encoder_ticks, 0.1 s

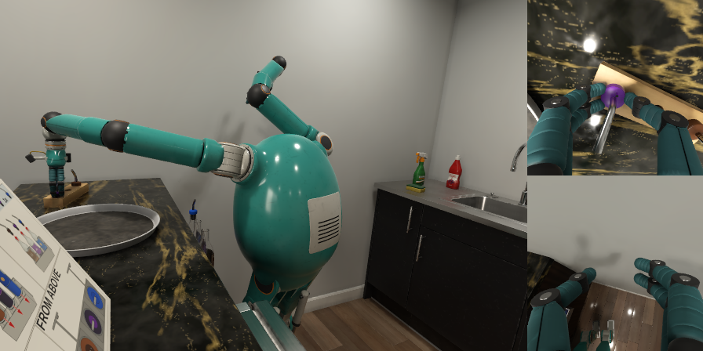R joints 158 -15 101 102 81 95 -144, 439 -240 1390, 68 0 -73, -1 -100 -1, 50, tips 0 -34 146, 12 33 147, -12 33 147. L joints 90 86 -84 52 -77 91 -28, 465 625 1048, 2 3 -100, 97 -23 1, 22, tips 0 19 144, 12 -20 146, -12 -20 145. Torso joints 484. Base. Camera -767 849 1373, 70 -68 -22, -69 -72 5
3844,1880,3198,3211,2971,3126,408,50,0,-34,146,12,33,147,-12,33,147,3071,3027,1092,2638,1177,3079,1724,22,0,19,144,12,-20,146,-12,-20,145,484,0,0,2048

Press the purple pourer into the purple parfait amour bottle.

3845,1880,3198,3210,2971,3126,410,51,0,-34,146,12,33,147,-12,33,147,3068,3029,1092,2640,1178,3073,1724,7,0,-10,128,12,9,133,-12,0,137,484,0,0,2048
